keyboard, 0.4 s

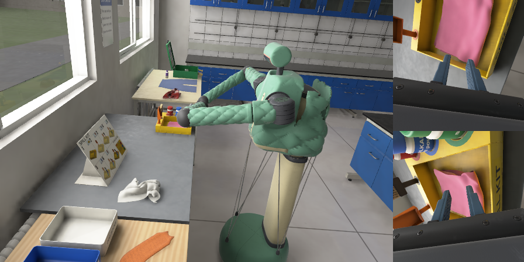R -16 885 2201, -61 78 10, 79 62 -1, 30. L -18 866 2067, -57 76 31, 80 60 -1, 30. Base. Camera 978, 3 42 91, 100 -8 0

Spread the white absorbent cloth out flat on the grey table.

R> a2 r26 s43 l2 L> a28 r20 s103 k1 q2 l5 B 0 0 -0.1
